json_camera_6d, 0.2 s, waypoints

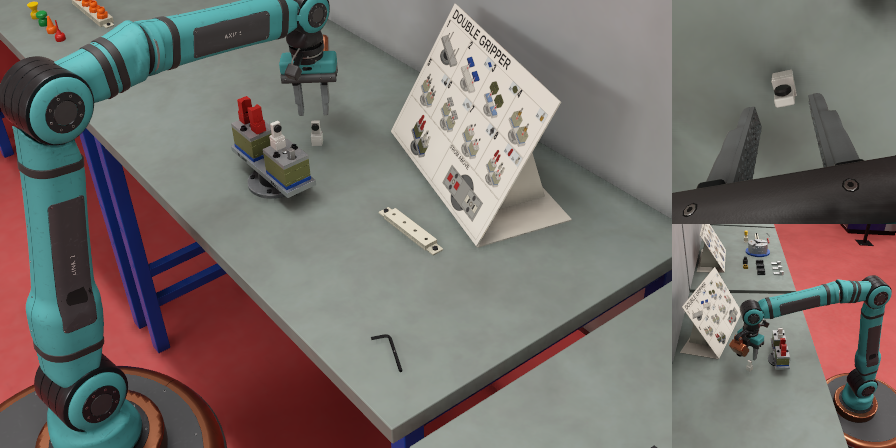R -46 -239 1985, 8 78 62, -99 2 11, 40. Base. Camera 1119, -8 -78 -62
{"arm": {"position": [-0.046, -0.239, 1.985], "rotation": [-0.074, 0.624, -0.778, -0.994, 0.018, 0.108], "gripper": 0.040}, "base": [0.000, 0.000, 0.000]}

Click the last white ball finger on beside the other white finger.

{"arm": {"position": [-0.045, -0.223, 1.997], "rotation": [-0.083, 0.623, -0.778, -0.993, 0.012, 0.115], "gripper": 0.040}, "base": [0.000, 0.000, 0.000]}
